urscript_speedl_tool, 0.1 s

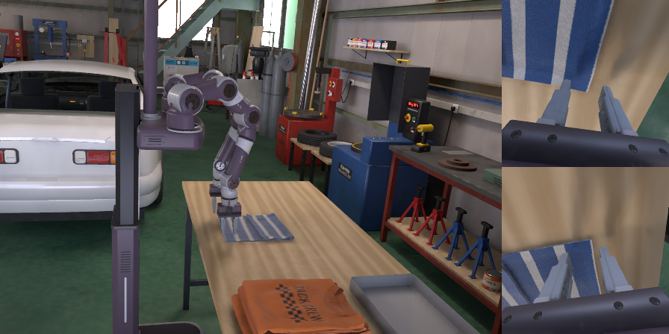R -37 790 1805, 3 100 1, -98 4 -22, 40. L -91 789 2045, 3 100 0, -97 3 -22, 41. Base. Camera 1654, 2 27 96, 100 -7 0

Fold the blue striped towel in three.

speedl(in_tool([-0.005, 0.001, 0.028, 0.00, 0.00, 0.00]), a=5) # right
rq_move(148) # right
speedl(in_tool([0.009, -0.003, 0.028, 0.00, 0.00, 0.00]), a=5) # left
rq_move(144) # left
set_base([0.000, 0.000, 0.00])
